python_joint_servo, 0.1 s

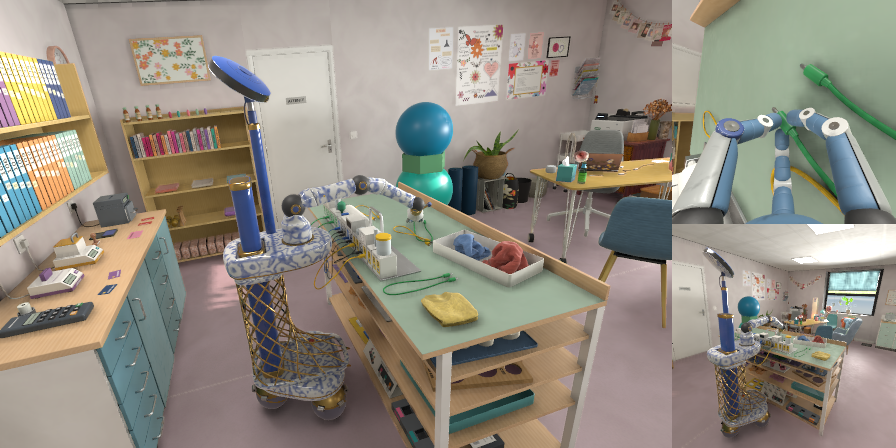R joints -3 75 -9 48 -109 -59 -109, 756 184 898, 27 73 -62, -20 -59 -78, 11, tips 0 -12 145, 13 5 146, -14 5 146. Torso joints 584. Base. Camera -85 -1622 1660, 19 91 -36, 97 -24 -8
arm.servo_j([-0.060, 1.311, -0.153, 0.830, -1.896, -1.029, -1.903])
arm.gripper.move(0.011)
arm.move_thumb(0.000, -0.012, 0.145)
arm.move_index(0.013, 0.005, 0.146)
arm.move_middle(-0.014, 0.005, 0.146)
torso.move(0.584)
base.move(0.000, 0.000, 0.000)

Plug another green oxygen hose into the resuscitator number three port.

arm.servo_j([-0.015, 1.194, -0.149, 0.966, -1.883, -1.060, -1.980])
arm.gripper.move(0.000)
arm.move_thumb(0.000, -0.010, 0.144)
arm.move_index(0.005, 0.003, 0.142)
arm.move_middle(-0.006, 0.004, 0.143)
